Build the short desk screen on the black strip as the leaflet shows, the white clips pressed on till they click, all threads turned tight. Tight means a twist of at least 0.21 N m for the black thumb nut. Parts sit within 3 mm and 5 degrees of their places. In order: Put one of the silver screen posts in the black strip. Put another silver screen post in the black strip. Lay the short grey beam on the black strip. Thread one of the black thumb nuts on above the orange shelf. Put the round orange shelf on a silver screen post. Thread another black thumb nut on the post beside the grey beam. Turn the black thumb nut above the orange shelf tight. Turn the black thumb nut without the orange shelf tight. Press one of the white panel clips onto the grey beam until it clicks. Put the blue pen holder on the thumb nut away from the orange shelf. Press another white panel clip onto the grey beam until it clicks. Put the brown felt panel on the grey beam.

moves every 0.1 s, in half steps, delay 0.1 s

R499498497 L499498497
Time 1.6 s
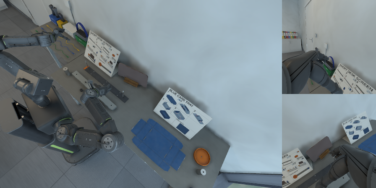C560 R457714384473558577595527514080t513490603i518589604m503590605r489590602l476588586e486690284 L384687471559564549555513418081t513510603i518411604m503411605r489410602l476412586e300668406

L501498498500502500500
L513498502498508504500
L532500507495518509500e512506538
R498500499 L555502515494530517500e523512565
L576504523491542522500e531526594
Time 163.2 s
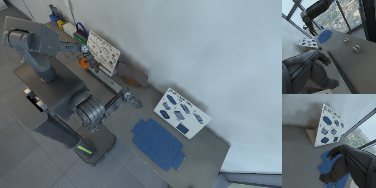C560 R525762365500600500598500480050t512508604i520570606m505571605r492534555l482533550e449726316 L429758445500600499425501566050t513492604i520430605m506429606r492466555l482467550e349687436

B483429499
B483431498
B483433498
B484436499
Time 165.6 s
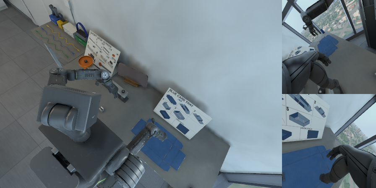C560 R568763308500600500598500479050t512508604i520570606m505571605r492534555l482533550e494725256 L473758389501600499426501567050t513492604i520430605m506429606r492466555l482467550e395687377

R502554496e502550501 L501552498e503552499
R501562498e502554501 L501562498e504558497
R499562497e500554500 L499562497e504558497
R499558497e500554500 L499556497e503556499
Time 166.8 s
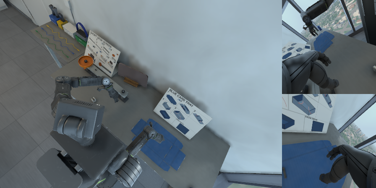C560 R568784308500600500598500479050t512508604i520570606m505571605r492534555l482533550e494747256 L473779389500600499426501567050t513492604i520430605m506429606r492466555l482467550e395709377

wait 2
Lt499501501i500498501m500499500r500500501
Lt499507501i499492501m499495500r500503508l500500502
Lt500513500i499486500m499488500r498492532l501500520
Lt500515498i498485498m498484500r497469545l498483538
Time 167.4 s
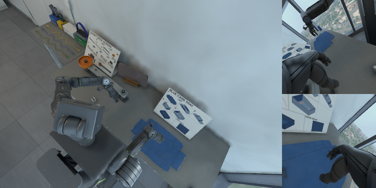C560 R568784308500600500598500479050t512508604i520570606m505571605r492534555l482533550e494747256 L473780389501600499426501567055t512495605i520426606m505428606r492467558l482467550e395709377

Lt500511498m498487500r496446535l492454535
Lr498452514l493447515
Lm500497499r501477501l497467499
Lr501489498l501487495
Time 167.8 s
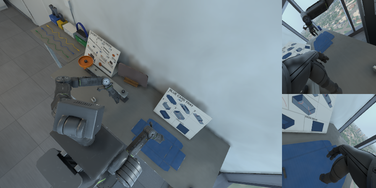C560 R568784308500600500598500479050t512508604i520570606m505571605r492534555l482533550e494747256 L473780389500600499426501567081t512510603i518411604m503412606r488421604l476428592e395709377

Lr501495499l501494497
hold
Rt501498500i499503500m500501500r500499501
Rt501492501i499509501m500506501r500497510l501499504
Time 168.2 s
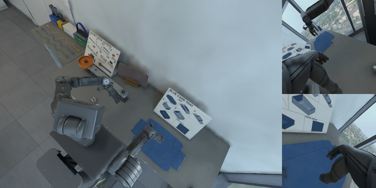C560 R568784308500600500598500479050t512508604i520571606m505571605r492534555l482533550e494747256 L473780389501600499426501567081t512510603i518411604m504410605r489410602l477413586e395709377

Rt500486501i498514500m499512501r498510534l501500521
Rt500485499i498514498m498516500r497539545l498520538
Rt500490498m499513499r497553533l493549532
Rm499507499r500542512l494552513
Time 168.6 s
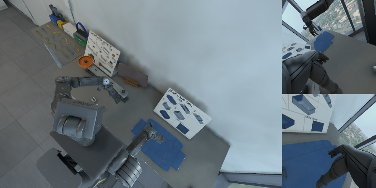C560 R568784308500600500598500479080t512493604i518586605m504585606r489555599l481541583e494747256 L473780389501600499426501567081t512510603i518411604m504410605r489410602l477412586e395709377

Ri500503499r501523499l497532498
Rr501510498l500512496
Rr500505499
Rl500504498
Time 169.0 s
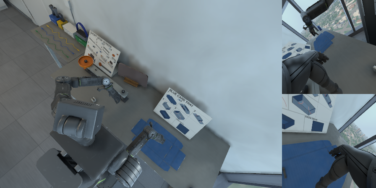C560 R568784308500600500598500479080t512490603i518589604m503589605r490589602l477585587e494747256 L473780389501600499426501567081t512510603i518411604m504410605r489410602l477412586e395709377

hold
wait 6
R511496479503502499500t500504501i500498501m500499500r500498500l500499501 L491500500497494501500t500490501i500508501m500506500r500505500l500504502
R524492458506506496500t500516504i500491503m500495501e515504463 L480502503494484499500t500485501i500514501m500512500r500511500l500508504
R539486428512508495500t500507502i500495501m500497500e530504428 L465504507489474499500i500512500m500513500r500511500l500508504
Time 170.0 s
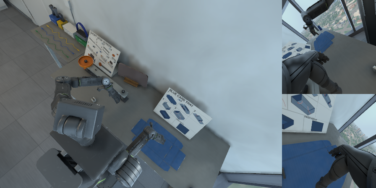C560 R569784307500600500598500479080t513492604i518588605m503589605r490589602l476588586e494747256 L472780389500600499425501566077t512505604i518417605m504414605r490413602l477415587e395709377

R552482406515512492500t500496499i500501500m500500499e536502411 L454506510485466499500t500495500i500504500m500506500r500510500l500506503
R561480392517514493500t500492498m500502500e532496406 L446508513482460500500t500499500i500501500r500505500l500502501
R565478385518514491500m500501500e527492406 L444510517482458500500t500499500i500501500m500503500r500503500l500503501
R565478385520514492500e520486412 L443510516482456500500t500499500
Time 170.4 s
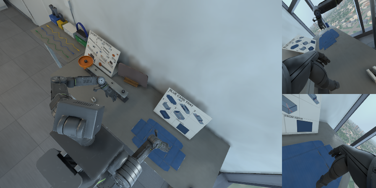C560 R578781292504600509596498472080t513493604i518587605m503588605r490588602l476587586e499748243 L465781391502599490413507549060t512496604i517424605m504423605r490425602l477422591e389707375

R566478383521514490500e518484415 L443510516482456500500
R568478384519514489500e529472403 L441510515480456499500
R569478382519516489500e535466396 L443510516480456499500
R569476382518516491500e529462407 L443510516480456499500
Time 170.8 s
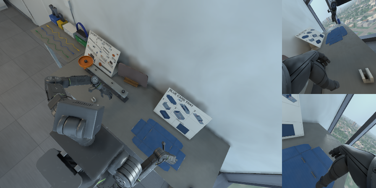C560 R589778273511597519593497464080t512492604i518587605m503587605r490588602l476587586e502745227 L455783393507598480404511524057t512496604i517426605m504426605r490425602l477424591e383704372

R566478383518516491500e517466426 L443510516482456500500
R566478383518514491500 L441510515480456499500
R566478383519514489500 L440510517480456499500
R566478383519514489500 L441510515480458499500
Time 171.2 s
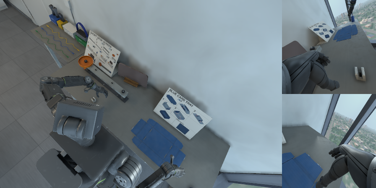C560 R599774256516595528590497457080t512492604i518587605m503587605r490588602l476587586e507739213 L447784396512595472401513501057t512496604i517426605m504426605r490425602l477424591e378701369

R566480383519516489500 L441512515482458500500
R566484383518516491500 L441510515482456500500
R566490383518516491500e526470462 L441510515481456502500e477500475
R566500383516514490500 L441512515479456501500e477508470
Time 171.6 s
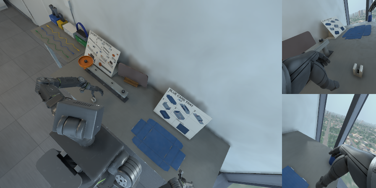C560 R612771235525589538585498448080t512492604i518587605m503587605r490588602l476587586e509734206 L436786399522591465405512471057t512496604i517426605m504426605r490425602l477424591e374699367

R565512385515514492500 L442512513480456499500e477514466
R562526390513512493500 L442512513480456499500e478514464
R558536399512512495500 L441510515482456500500e479514462
R546536418509510496500 L441510515482458500500e482516464
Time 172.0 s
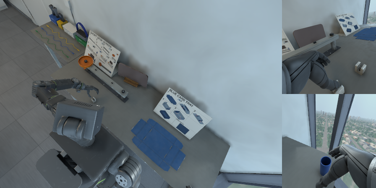C560 R622772218531585543582499443080t512492604i518587605m503587605r490588602l476587586e515729200 L428788401531587462414508450057t512496604i517426605m504426605r490425602l477424591e370701361

R533532440506506496500 L444510512482460500500e484514465
R518522464 L454510510485468499500e489512472
R508512484 L467508508489476499500e492510480
R503504495498502499500 L480504503494486499500e495506488
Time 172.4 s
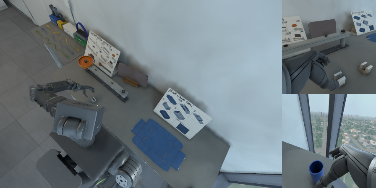C560 R629777206535582546580500439080t512492604i518587605m503587605r490588602l476587586e522726198 L418789403541583461429501429057t512496604i517426605m504426605r490425602l477424591e367703356

L490502502497492501500e496502494
hold
hold
hold
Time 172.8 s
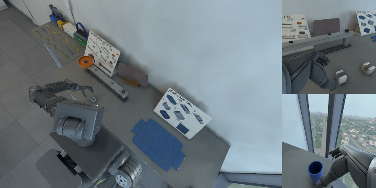C560 R629778206535582545579500439080t512492604i518587605m503587605r490588602l476587586e522726198 L416790404543582461433500426057t512496604i517426605m504426605r490425602l477424591e366704354

hold
hold
R498500504 L500500500
L502500501
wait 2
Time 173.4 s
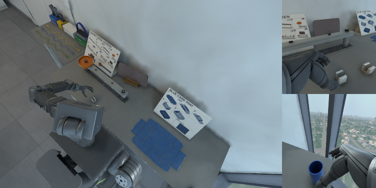C560 R629778206535582545579500439080t512492604i518587605m503587605r490588602l476587586e522726198 L416790404543582462433500426057t512496604i517426605m504426605r490425602l477424591e366704354

hold
R507512508t500503501i500497501m500497500r500497500l500499501 L505512494t500497500i500504500m500503500r500502500l500504501
R515526514t500505501i500495501m500495500r500495500l500497501 L513526487t500495500i500506500m500505500r500505500l500507501e510532485
R522540522t500505500m500495500r500495500l500497502 L521540481t500495500m500505500l500506500e514548476
R525546526t500504500i500497500m500495500r500495500l500496502 L525546477t500495500i500505500m500505500r500505500l500504500e519554471
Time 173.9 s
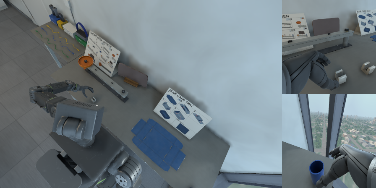C560 R630779207535582545579500439078t513494605i518584606m503585605r490585602l477585587e523727200 L417792403543582462433500426052t512493604i517429605m504429605r490428602l477428592e367706353

R524550528t500503500i500497499m500495500r500495500l500495502 L527548478t500495500i500505500m500505500r500505500l500504500
R522548527t500504500m500495500r500495500l500496502 L525546477t500496500i500505500m500505500r500505500l500505500
R520544523t500504500i500497500m500495500r500495500 L522542480t500496500i500505500m500505500r500505500
R517534520t500504500i500495500m500495500r500495500l500495502 L518536482t500496500i500505500m500505500r500505500l500504500
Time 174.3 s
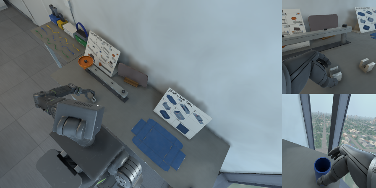C560 R634787212535582545579500439067t513499605i518579605m503578605r490579602l477579590e528730205 L422799399543582461433500426040t512487604i517435605m504435605r490434602l477434592e371714349

R510522512500498500500t500504500i500495500m500495500r500495500l500496501 Lt500496500i500505500m500505500r500505500l500505500
R504510506t500504500i500496500m500495500r500495500l500495501 L505510494t500496500i500504500m500505500r500505500
Rt500504500i500495500m500495500r500495500l500495500 Lt500496500i500504500m500505500r500505500l500505500
Rt500504500i500495500m500495500r500495500l500498499 Lt500496500i500504500m500505500r500505500l500505500
